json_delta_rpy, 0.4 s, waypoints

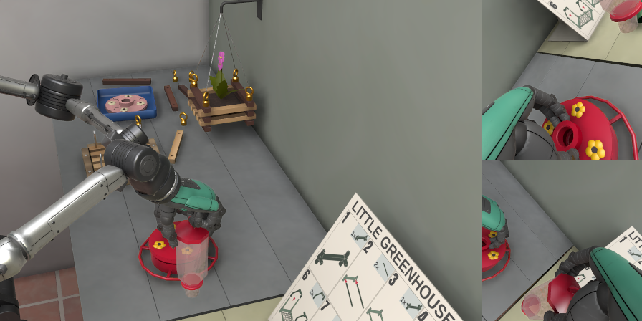R 460 -328 214, -1 2 -100, 96 27 0, 47, tips 16 16 124, 24 77 125, 6 80 125, -10 43 56, -22 41 51. L 491 -143 63, -1 0 -100, -83 56 1, 36, tips 15 -18 124, 24 -69 125, 6 -70 125, -10 -43 56, -22 -42 51. Base. Camera 233 -1127 881, 31 79 -53, 93 -36 2

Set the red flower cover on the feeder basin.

{"right": {"position": {"x": -0.1, "y": 0.1, "z": 0.4}, "grip": 0.33, "thumb": {"thumb_x": 2.4, "thumb_y": 28.9, "thumb_z": -7.0}, "index": {"index_x": -1.8, "index_y": -14.0, "index_z": -2.7}, "middle": {"middle_x": 0.0, "middle_y": -14.1, "middle_z": -3.8}, "ring": {"ring_x": -0.2, "ring_y": 0.3, "ring_z": -0.3}, "little": {"little_x": 0.4, "little_y": 0.0, "little_z": 0.0}}, "left": {"position": {"x": -0.3, "y": 0.4, "z": -10.4}, "rotation": {"roll": -0.1, "pitch": -0.5, "yaw": 0.0}, "grip": 0.22, "thumb": {"thumb_x": 1.8, "thumb_y": -23.0, "thumb_z": -5.0}, "index": {"index_x": -1.6, "index_y": 10.5, "index_z": -2.9}, "middle": {"middle_x": -0.7, "middle_y": 10.4, "middle_z": -3.7}, "ring": {"ring_x": -0.5, "ring_y": -0.3, "ring_z": -0.4}, "little": {"little_x": 0.7, "little_y": 0.9, "little_z": 0.5}}, "base": {"forward": -0.2, "left": 0.0, "turn_left": 0.0}}
